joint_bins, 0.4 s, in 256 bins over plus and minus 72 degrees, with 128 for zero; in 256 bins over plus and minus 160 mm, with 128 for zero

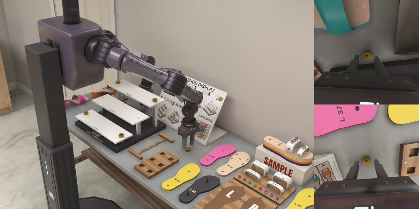R joints 58 60 -95 80 -55 -10 21, 431 -384 36, 0 0 -100, -100 5 0, 42. L joints 72 -4 -127 33 -61 22 -56, 539 85 38, -14 3 -99, -22 -97 0, 42. Torso joints 876. Base. Camera -744 -1402 1106, 60 64 -48, 73 -68 1

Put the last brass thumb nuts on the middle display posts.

126 125 128 123 129 128 132 98 123 123 124 116 129 133 130 98 128 128 128 128
